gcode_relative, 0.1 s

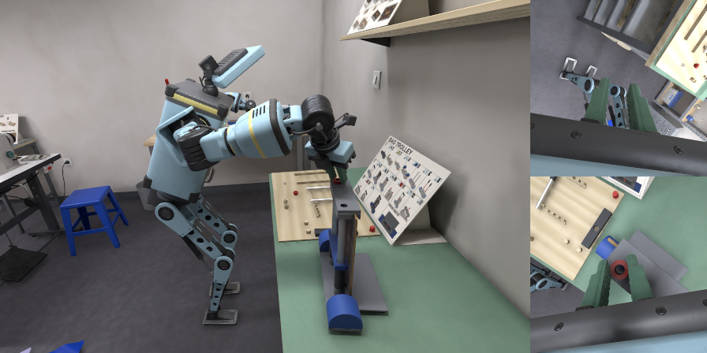R 524 -579 1092, 34 33 -88, 69 -72 0, 22. L 292 457 934, 20 -55 -81, 29 -76 58, 23. Base. Camera 337 -1248 1403, -1 91 -40, 100 -2 -7

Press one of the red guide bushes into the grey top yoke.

T1 G91 G1 X0.0 Y0.0 Z-1.0 A0.0 B0.0 C0.0 S0.0
